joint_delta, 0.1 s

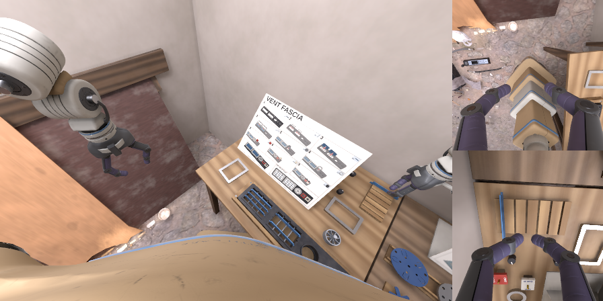R joints 87 63 -120 55 -60 17 -49, 350 -613 90, 1 1 -100, -72 69 0, 11, tips 0 -14 146, 0 13 146. L joints 111 50 -103 133 -84 12 -55, 294 296 249, 0 0 -100, 67 -74 0, 50, tips 0 34 146, 0 -33 147. Torso joints 608. Base. Camera 89 4 647, 58 5 -81, 8 -100 0

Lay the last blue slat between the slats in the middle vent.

R443438481347562556465501t500499500i500500500 L500500500501500500500499t500500500i500500500 B500500500
